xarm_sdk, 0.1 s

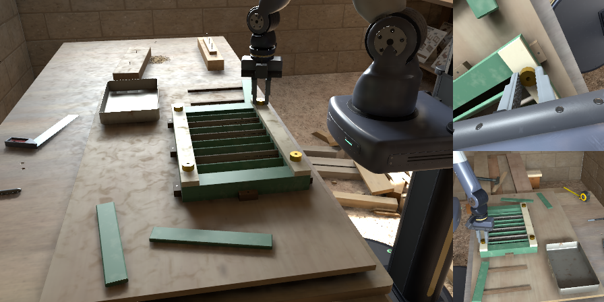R 311 -215 95, -1 0 -100, -97 25 1, 23. Base. Camera 564 835 520, -13 -87 -48, -99 15 0
arm.set_servo_cartesian([311.0, -214.6, 95.4, 179.6, -0.2, -104.2])
arm.set_gripper_position(178)
base.move(0.0, 0.0, 0.0)

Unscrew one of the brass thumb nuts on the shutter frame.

arm.set_servo_cartesian([311.6, -214.9, 96.0, 179.7, 0.3, -76.7])
arm.set_gripper_position(0)
